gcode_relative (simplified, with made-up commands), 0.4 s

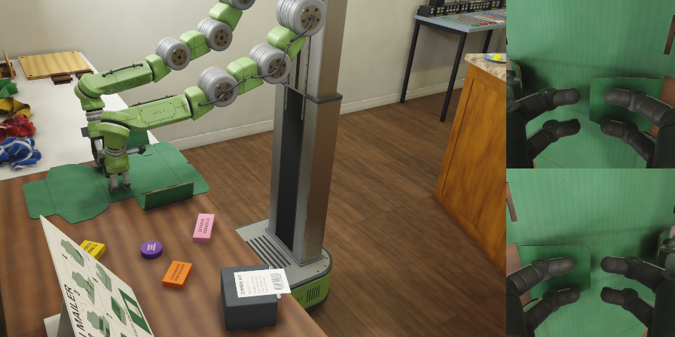R 644 -44 35, 1 40 -92, 1 92 40, 25, tips 19 -24 132, 18 18 131, -18 18 131, -18 -20 132. L 644 62 33, 0 -40 -92, 0 92 -40, 23, tips 18 21 133, 18 -18 131, -18 -18 130, -18 19 131. Base. Camera 911 1332 800, -45 -74 -50, -87 50 3

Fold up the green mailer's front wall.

T1 G91 G1 X-1.7 Y-58.9 Z15.0 A-11.7 B0.4 C0.0 S26.4
T1 M100 (thumb) 0.0 1.4 -2.2
T1 M100 (index) 0.0 3.8 -0.1
T1 M100 (middle) 0.0 3.6 -0.3
T1 M100 (ring) 0.0 -3.3 0.2
T2 G91 G1 X-0.6 Y59.2 Z15.8 A11.9 B0.2 C-0.3 S24.6
T2 M100 (thumb) 0.0 0.2 -2.1
T2 M100 (index) 0.0 -2.5 0.4
T2 M100 (middle) 0.0 -2.8 1.2
T2 M100 (ring) 0.0 3.3 -0.1
M100 (base) -0.4 0.2 0.0
